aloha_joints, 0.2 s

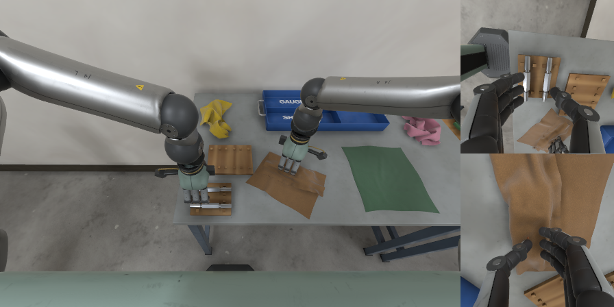R joints 93 36 -115 95 -69 3 -3, 515 -219 45, -7 0 -100, -88 48 6, 11, tips 0 -17 147, 23 12 147, 0 11 147, -23 11 147. L joints 103 25 -112 129 -71 -5 12, 391 92 120, 7 0 -100, 100 1 7, 43, tips 0 31 145, 23 -30 147, 0 -30 147, -23 -30 147. Torso joints 811. Base. Head 0 54. Camera 129 -1 667, 58 0 -82, 0 -100 0
[1.791, 0.438, -1.946, 2.244, -1.242, -0.092, 0.203, 0.34, 0.000, 0.031, 0.145, 0.023, -0.030, 0.147, 0.000, -0.030, 0.147, -0.023, -0.030, 0.147, 1.618, 0.633, -2.000, 1.664, -1.208, 0.058, -0.053, 0.09, 0.000, -0.017, 0.147, 0.023, 0.012, 0.147, 0.000, 0.011, 0.147, -0.023, 0.011, 0.147, 0.811, 0.000, 0.000, 0.000, -0.001, 0.949]

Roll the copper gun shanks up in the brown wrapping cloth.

[1.791, 0.438, -1.946, 2.245, -1.242, -0.092, 0.204, 0.34, 0.000, 0.031, 0.145, 0.023, -0.030, 0.147, 0.000, -0.030, 0.147, -0.023, -0.030, 0.147, 1.623, 0.639, -1.992, 1.691, -1.218, 0.055, -0.027, 0.06, 0.000, -0.014, 0.145, 0.023, 0.011, 0.147, 0.000, 0.012, 0.147, -0.023, 0.011, 0.147, 0.811, 0.000, 0.000, 0.000, -0.003, 0.949]
